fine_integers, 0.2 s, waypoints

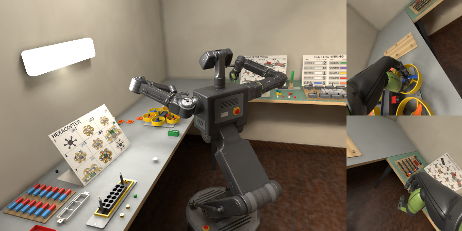R 399 -394 1009, 1 0 -100, 94 -34 1, 11, tips 17 29 106, 18 65 108, 6 44 74, -10 40 66, -21 39 59. L 446 74 885, 6 -3 -100, -82 57 -6, 18, tips 15 -32 125, 24 -62 125, 6 -67 127, -10 -40 66, -21 -39 60. Base. Camera -1120 821 1590, 84 -38 -39, -44 -90 -8
39916,-39388,100904,25703,18014,170,1058,1744,2887,10645,1766,6506,10777,581,4385,7382,-966,3998,6599,-2117,3874,5921,44554,7393,88535,-14378,27514,-814,1782,1477,-3164,12477,2389,-6151,12512,619,-6741,12691,-974,-4048,6568,-2123,-3947,5977,0,0,0

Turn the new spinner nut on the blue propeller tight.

39941,-39372,100891,25701,18018,165,1048,1742,2870,10646,1711,6457,10763,573,4389,7319,-968,3995,6571,-2098,3870,5927,43976,6440,88444,-14324,27610,-787,1383,1492,-3173,12479,2389,-6051,12512,619,-6141,12491,-976,-4049,6497,-2101,-3948,5992,-13,-6,-3
